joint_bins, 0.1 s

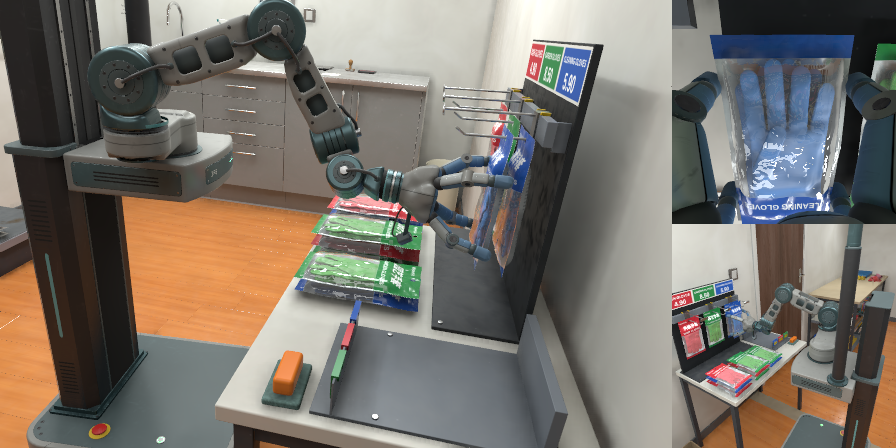R joints 80 -91 61 98 34 -60 -13, 727 -161 213, 99 -10 -7, 12 70 71, 160, tips 0 -92 156, 91 0 156, 0 92 155, -91 0 156. Torso joints 575. Base. Camera 525 -979 489, -8 92 -38, 99 11 7

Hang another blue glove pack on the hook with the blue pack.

129 127 128 129 129 128 129 255 128 126 128 131 128 128 128 130 128 126 128 128 128 128 128 128
